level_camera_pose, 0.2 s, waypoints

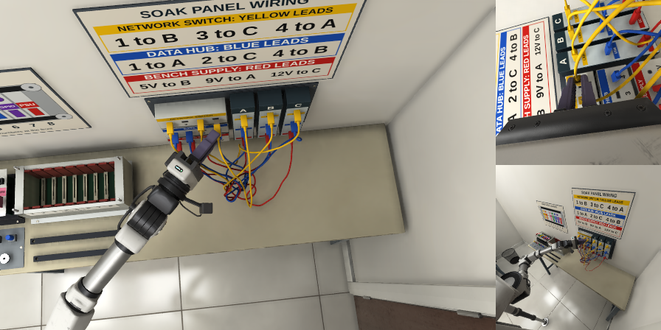R -73 924 300, 60 0 80, 1 100 -1, 12. Base. Camera 1189, 0 97 25, 100 0 0
R482731325560500580501600499012 B500500500

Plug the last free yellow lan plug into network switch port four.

R481731327560500580501600499000
